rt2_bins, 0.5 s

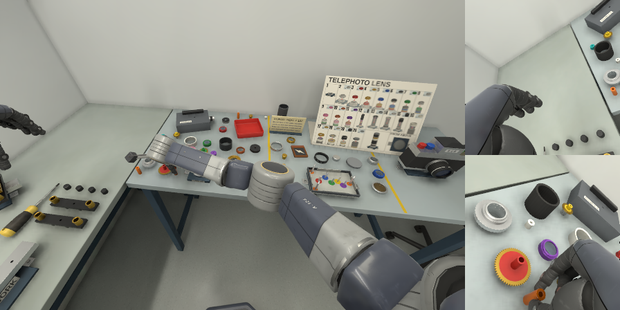R 617 164 31, 0 0 -100, 100 8 0, 2, tips 15 34 124, 16 57 125, 6 44 67, -10 40 59, -21 40 53. L 494 449 292, 0 0 -100, -100 0 0, 96, tips 15 12 123, 21 -106 124, 4 -106 125, -13 -107 122, -28 -104 102. Base. Camera 115 -6 592, 70 -8 -71, -11 -99 0

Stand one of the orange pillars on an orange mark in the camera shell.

0 125 117 162 128 128 128 255 128 128 128 128 128 128 128 128 126 128 129 127 128 129 126 128 128 128 128 128 128 0 128 128 128 128 128 128 128 128 128 128 128 128 128 128 128 128 128 128
